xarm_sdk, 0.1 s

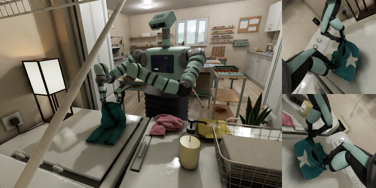R 550 -133 162, 8 4 -100, 75 66 9, 0, tips 13 28 105, 18 39 104, 4 37 104. L 515 -40 160, 9 0 -100, -96 25 -8, 0, tips 12 -32 105, 18 -42 105, 4 -34 102. Base. Camera 1013 470 470, -76 -55 -35, -57 82 -6
right.set_servo_cartesian([550.1, -133.0, 161.7, 175.1, 1.5, 131.5])
right.set_gripper_position(0)
right.move_thumb(13.3, 27.7, 104.5)
right.move_index(18.2, 38.5, 104.3)
right.move_middle(3.7, 36.7, 104.5)
left.set_servo_cartesian([515.1, -39.7, 159.6, -175.2, 1.5, -104.6])
left.set_gripper_position(0)
left.move_thumb(12.5, -32.1, 104.6)
left.move_index(18.0, -41.7, 105.4)
left.move_middle(3.6, -34.0, 102.1)
base.move(0.0, 0.0, 0.0)

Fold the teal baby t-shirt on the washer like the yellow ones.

right.set_servo_cartesian([558.0, -130.3, 159.5, 175.1, 1.5, 131.5])
right.move_thumb(15.3, 52.8, 94.1)
right.move_index(14.9, 23.3, 96.2)
right.move_middle(4.1, 30.7, 100.5)
left.set_servo_cartesian([522.6, -36.4, 158.0, -175.2, 1.5, -104.6])
left.set_gripper_position(4)
left.move_thumb(16.0, -57.3, 92.6)
left.move_index(15.1, -24.2, 96.2)
left.move_middle(4.6, -31.8, 100.7)
base.move(0.0, -0.1, 0.0)
